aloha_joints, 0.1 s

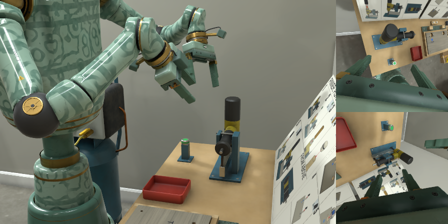R joints 38 29 -40 121 76 -95 82, 455 -60 1072, 41 54 -74, -20 84 50, 56. L joints 40 44 -40 118 94 -100 60, 445 161 1038, 25 -40 -88, -43 -86 27, 110. Torso joints 429. Base. Camera 701 -1023 1337, -29 91 -31, 96 29 -3
[0.706, 0.763, -0.701, 2.054, 1.641, -1.748, 1.050, 1.00, 0.661, 0.514, -0.694, 2.119, 1.335, -1.658, 1.437, 0.51, 0.429, 0.000, 0.000, 0.000]

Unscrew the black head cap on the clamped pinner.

[0.916, 0.662, -0.829, 1.885, 1.770, -1.939, 1.069, 1.00, 0.744, 0.469, -0.737, 2.078, 1.335, -1.712, 1.421, 0.51, 0.429, 0.000, 0.000, 0.000]
